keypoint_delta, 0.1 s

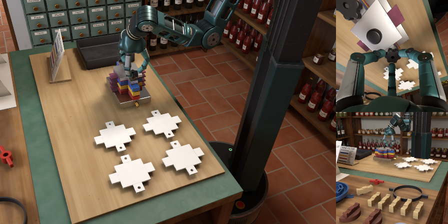R -92 695 1035, 0 100 -1, 73 0 -68, 36, tips 0 -26 151, 23 13 151, -22 13 151. Base. Camera 856, 4 65 76, 100 -6 0

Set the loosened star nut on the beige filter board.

R500509499510500500493500501t500503501i494496501m502499501 B500500500
